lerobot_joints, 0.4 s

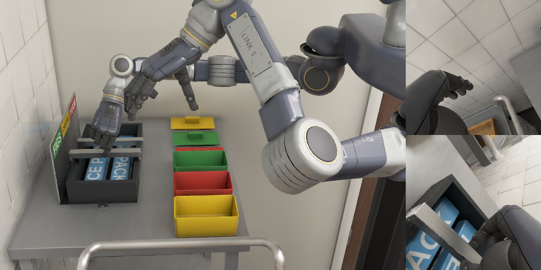R joints 39 80 -69 43 100 -76 -90, 659 -293 101, 29 -9 -95, 14 99 -5, 7, tips 15 30 124, 16 60 125, 7 45 63, -10 43 56, -22 42 51. L joints 14 107 -53 75 63 -110 52, 535 49 389, 0 0 -100, -100 0 0, 96, tips 15 12 123, 21 -106 124, 4 -106 125, -13 -107 122, -28 -104 102. Torso joints 574. Base. Camera 623 802 754, -19 -85 -49, -98 20 2
{"right_j1.pos": 38.8, "right_j2.pos": 79.7, "right_j3.pos": -69.5, "right_j4.pos": 42.6, "right_j5.pos": 100.0, "right_j6.pos": -76.3, "right_j7.pos": -89.9, "right_grip.pos": 7, "right_thumb_x.pos": 15.4, "right_thumb_y.pos": 30.3, "right_thumb_z.pos": 124.0, "right_index_x.pos": 15.5, "right_index_y.pos": 60.1, "right_index_z.pos": 125.3, "right_middle_x.pos": 6.6, "right_middle_y.pos": 44.9, "right_middle_z.pos": 62.8, "right_ring_x.pos": -10.1, "right_ring_y.pos": 43.4, "right_ring_z.pos": 55.7, "right_little_x.pos": -22.0, "right_little_y.pos": 42.0, "right_little_z.pos": 51.0, "left_j1.pos": 13.6, "left_j2.pos": 107.4, "left_j3.pos": -53.4, "left_j4.pos": 74.8, "left_j5.pos": 63.1, "left_j6.pos": -110.3, "left_j7.pos": 51.5, "left_grip.pos": 100, "left_thumb_x.pos": 15.1, "left_thumb_y.pos": 12.0, "left_thumb_z.pos": 123.1, "left_index_x.pos": 21.1, "left_index_y.pos": -105.7, "left_index_z.pos": 124.2, "left_middle_x.pos": 4.0, "left_middle_y.pos": -106.2, "left_middle_z.pos": 125.3, "left_ring_x.pos": -12.5, "left_ring_y.pos": -106.9, "left_ring_z.pos": 121.5, "left_little_x.pos": -28.1, "left_little_y.pos": -104.4, "left_little_z.pos": 102.2, "t1.pos": 574.1, "forward.pos": 0.0, "left.pos": 0.0, "turn_left.pos": 0.0}

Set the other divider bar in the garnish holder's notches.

{"right_j1.pos": 37.3, "right_j2.pos": 81.0, "right_j3.pos": -73.4, "right_j4.pos": 44.3, "right_j5.pos": 95.1, "right_j6.pos": -75.2, "right_j7.pos": -86.4, "right_grip.pos": 0, "right_thumb_x.pos": 16.4, "right_thumb_y.pos": 43.9, "right_thumb_z.pos": 119.8, "right_index_x.pos": 17.4, "right_index_y.pos": 46.7, "right_index_z.pos": 120.5, "right_middle_x.pos": 6.6, "right_middle_y.pos": 45.1, "right_middle_z.pos": 63.4, "right_ring_x.pos": -10.2, "right_ring_y.pos": 43.7, "right_ring_z.pos": 55.5, "right_little_x.pos": -21.6, "right_little_y.pos": 42.1, "right_little_z.pos": 51.1, "left_j1.pos": 13.7, "left_j2.pos": 107.4, "left_j3.pos": -53.4, "left_j4.pos": 74.9, "left_j5.pos": 63.1, "left_j6.pos": -110.3, "left_j7.pos": 51.6, "left_grip.pos": 100, "left_thumb_x.pos": 15.1, "left_thumb_y.pos": 12.0, "left_thumb_z.pos": 123.1, "left_index_x.pos": 21.1, "left_index_y.pos": -105.7, "left_index_z.pos": 124.2, "left_middle_x.pos": 4.0, "left_middle_y.pos": -106.2, "left_middle_z.pos": 125.3, "left_ring_x.pos": -12.5, "left_ring_y.pos": -106.9, "left_ring_z.pos": 121.5, "left_little_x.pos": -28.1, "left_little_y.pos": -104.4, "left_little_z.pos": 102.2, "t1.pos": 573.9, "forward.pos": 0.0, "left.pos": 0.0, "turn_left.pos": 0.0}
